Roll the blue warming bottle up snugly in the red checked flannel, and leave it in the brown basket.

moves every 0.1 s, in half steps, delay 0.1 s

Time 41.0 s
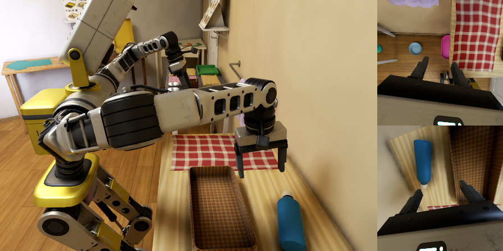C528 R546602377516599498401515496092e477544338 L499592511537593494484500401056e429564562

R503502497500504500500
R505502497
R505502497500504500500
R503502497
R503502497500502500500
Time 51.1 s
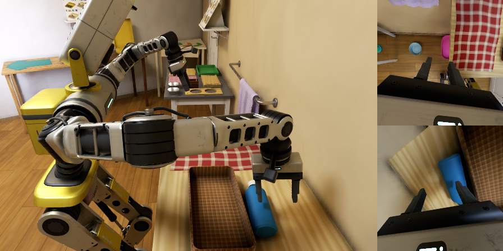C528 R555619371517598496403517517074e483554339 L499592511537593494484500401041e429564562

R454500525502484501500e480490480
R474502514500490500500
R488502507
R495500503500498500497
hold
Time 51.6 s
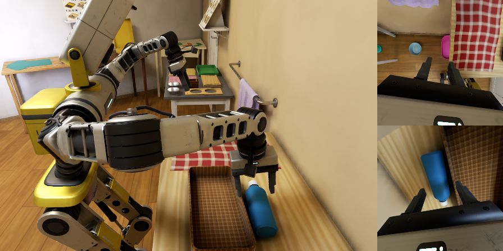C528 R544619377518598499402518504074e478551334 L499592511537593494484500401041e429564562

hold
hold
hold
hold
hold
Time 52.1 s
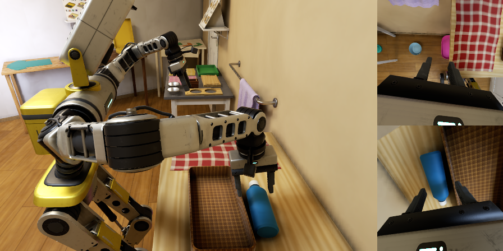C528 R544619377518598499402518504071e478551334 L499592511537593494484500401041e429564562

hold
hold
hold
hold
R508506500499502502500
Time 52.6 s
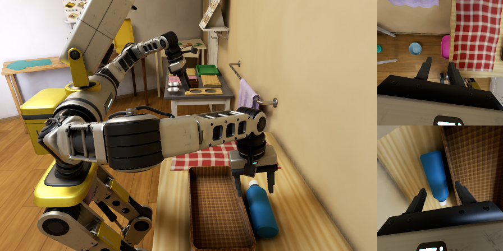C528 R544619377518598499402518504071e478551334 L499592511537593494484500401041e429564562

R516516500
R518534501
R519550499502502501500
R517558498
R513562499e517540505
